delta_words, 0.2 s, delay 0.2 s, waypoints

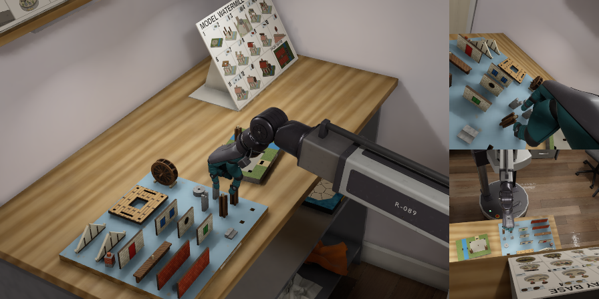R -17 1001 1325, 0 100 0, -86 0 51, 11, tips 15 27 122, 15 68 123, 7 37 86, -8 31 78, -18 32 70. Base. Camera 1954, -1 56 83, 100 2 0

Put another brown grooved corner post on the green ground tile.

R down 25 ccw 1 close 1t500501500i500499500m500500500r500500500l500500500 B500500500
